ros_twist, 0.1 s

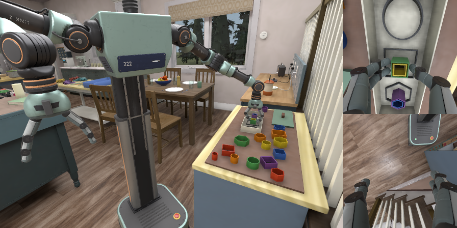R 363 -368 309, 0 0 -100, 0 100 0, 126, tips 0 -75 146, 12 74 147, -12 74 147. L 258 716 42, 1 -1 -100, -90 -44 -1, 40, tips 0 29 145, 12 -28 147, -12 -28 146. Base. Camera 849 -337 534, -78 51 -36, 56 83 -5

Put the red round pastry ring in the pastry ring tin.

right_twist: {linear: {x: 0.003, y: 0.002, z: -0.001}, angular: {x: 0.00, y: 0.00, z: 0.00}}
right_gripper: {position: 0.126}
right_thumb: {thumb_x: 0.000, thumb_y: 0.000, thumb_z: 0.000}
right_index: {index_x: 0.000, index_y: 0.000, index_z: 0.000}
right_middle: {middle_x: 0.000, middle_y: 0.000, middle_z: 0.000}
left_twist: {linear: {x: 0.008, y: -0.015, z: 0.142}, angular: {x: 0.06, y: 0.06, z: -0.22}}
left_gripper: {position: 0.045}
left_thumb: {thumb_x: 0.000, thumb_y: 0.000, thumb_z: 0.000}
left_index: {index_x: 0.000, index_y: 0.000, index_z: 0.000}
left_middle: {middle_x: 0.000, middle_y: 0.000, middle_z: 0.000}
cmd_vel: {linear: {x: 0.000, y: 0.000}, angular: {z: 0.00}}
